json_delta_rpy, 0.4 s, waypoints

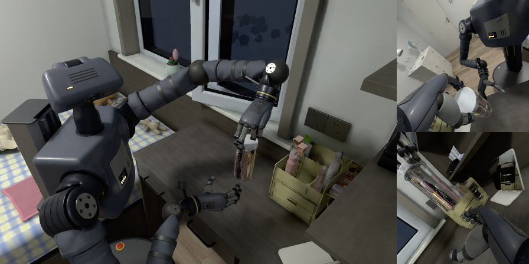R 460 66 174, 38 92 -11, 93 -38 2, 80, tips 15 -1 124, 21 94 125, 4 94 126, -13 95 122, -27 96 107. L 516 52 381, 0 0 -100, 58 81 0, 59, tips 16 -9 124, 24 -83 126, 7 -83 125, -10 -43 56, -22 -42 51. Base. Camera 402 -620 880, -5 82 -57, 100 6 0

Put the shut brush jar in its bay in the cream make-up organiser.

{"right": {"position": {"x": -0.4, "y": -0.2, "z": 0.6}, "thumb": {"thumb_x": 0.1, "thumb_y": -0.9, "thumb_z": 0.3}, "index": {"index_x": -0.1, "index_y": -0.2, "index_z": 0.0}, "middle": {"middle_x": 0.1, "middle_y": -0.2, "middle_z": -0.1}, "ring": {"ring_x": 0.0, "ring_y": 0.2, "ring_z": 0.0}, "little": {"little_x": -0.1, "little_y": -0.1, "little_z": 0.1}}, "left": {"position": {"x": 35.6, "y": 1.2, "z": 1.2}, "rotation": {"roll": -0.2, "pitch": -0.2, "yaw": 30.1}, "grip": 0.46, "thumb": {"thumb_x": 5.2, "thumb_y": -54.8, "thumb_z": -19.2}, "index": {"index_x": -2.8, "index_y": 27.5, "index_z": -5.6}, "middle": {"middle_x": -0.6, "middle_y": 27.8, "middle_z": -8.8}, "ring": {"ring_x": -0.2, "ring_y": 0.2, "ring_z": -0.2}, "little": {"little_x": 0.5, "little_y": 0.5, "little_z": 0.3}}}
